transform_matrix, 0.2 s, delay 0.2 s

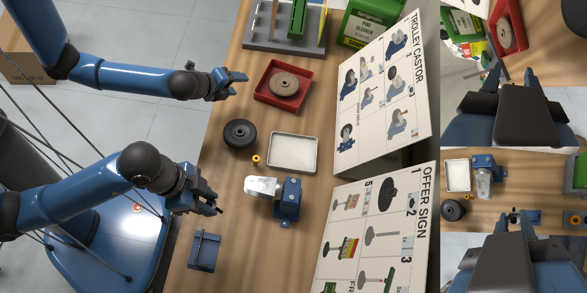R 512 -66 200, 49 9 -87, 18 -98 0, 29. L 495 361 96, 53 61 -59, -52 -30 -80, 52. Base. Camera 615 -342 962, -13 48 -87, 98 21 -3
right matrix: 0.853 0.177 0.492 0.512 0.153 -0.984 0.090 -0.066 0.500 -0.002 -0.866 0.200; gripper: 0.029
left matrix: 0.664 -0.524 0.533 0.495 -0.731 -0.304 0.611 0.361 -0.158 -0.795 -0.585 0.096; gripper: 0.052
base: 0.000 0.000 0.000

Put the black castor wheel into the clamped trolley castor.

right matrix: 0.852 0.178 0.492 0.512 0.153 -0.984 0.090 -0.066 0.500 -0.001 -0.866 0.200; gripper: 0.000
left matrix: 0.536 -0.278 0.797 0.450 -0.836 -0.044 0.547 0.275 -0.117 -0.960 -0.256 0.071
